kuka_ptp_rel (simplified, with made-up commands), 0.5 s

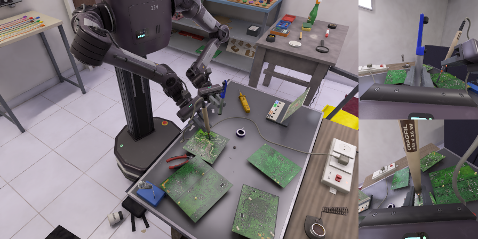R joints 101 21 -130 111 -26 -56 -14, 559 -20 192, 82 19 -54, 5 -96 -26, 17. L joints 19 49 -83 111 63 -8 -146, 494 121 196, 96 -26 5, -26 -97 0, 18. Torso joints 684. Base. Camera 994 -490 847, -57 44 -70, 61 79 0

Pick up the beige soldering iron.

R: PTP_REL {A1 -5.95, A2 -2.63, A3 14.89, A4 -10.42, A5 -19.99, A6 1.47, A7 8.16}
R: GRIP(0.0)
L: PTP_REL {A1 2.12, A2 -11.08, A3 1.82, A4 -16.41, A5 -3.81, A6 1.96, A7 4.93}
L: GRIP(0.0)
